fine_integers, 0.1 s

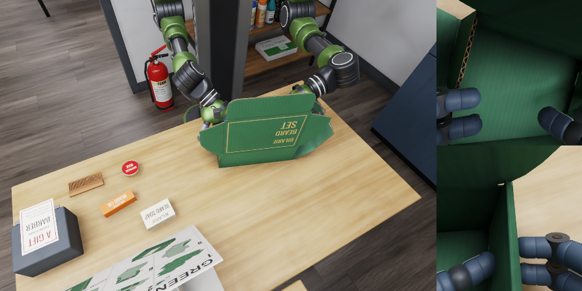R 571 -119 874, 74 -3 -67, -1 -100 3, 13, tips 0 -18 127, 12 13 128, -12 13 128. L 548 69 914, 18 -43 -89, 13 -88 45, 43, tips 0 31 130, 12 -30 131, -12 -28 130. Base. Camera 991 -194 1517, -56 10 -82, 15 99 1
57120,-11921,87401,28394,60,12658,1343,0,-1770,12746,1151,1302,12816,-1151,1265,12756,54822,6855,91403,26665,2328,1999,4333,0,3119,12956,1151,-3028,13082,-1152,-2822,12977,0,0,0

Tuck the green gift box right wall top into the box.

57186,-12047,86535,28308,140,12571,60,0,-84,11750,1151,-91,12119,-1152,392,12367,54751,6787,90985,26602,2313,2042,4600,0,3140,12967,1151,-3021,13118,-1151,-3479,13275,-3,1,2
